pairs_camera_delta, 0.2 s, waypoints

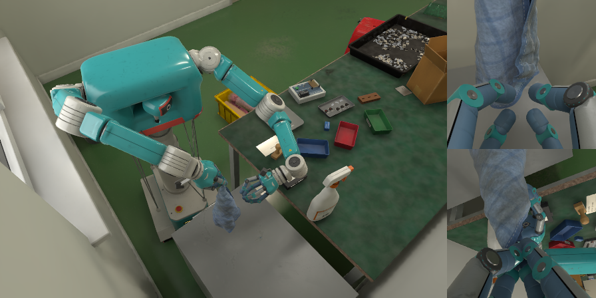R -5 105 913, 58 34 74, 40 -91 10, 0, tips 0 -2 123, 6 0 128, 0 4 127, -7 0 128. L 79 171 1043, -85 51 13, -53 -84 -16, 21, tips 0 18 122, 16 0 122, 0 -17 122, -16 0 122. Camera 1756, -5 -62 -79

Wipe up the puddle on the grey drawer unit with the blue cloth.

R: position x=+0 y=+0 z=+0 thumb thumb_x=+0 thumb_y=+29 thumb_z=-24 index index_x=-47 index_y=+0 index_z=-45 middle middle_x=+0 middle_y=-47 middle_z=-44 ring ring_x=+47 ring_y=+0 ring_z=-46 | L: position x=+1 y=+6 z=-4 rotation rx=-0.2 ry=+1.6 rz=+2.6 grip=+5 thumb thumb_x=+0 thumb_y=+2 thumb_z=+1 index index_x=+4 index_y=+0 index_z=+1 middle middle_x=+0 middle_y=-3 middle_z=+1 ring ring_x=-4 ring_y=+0 ring_z=+1
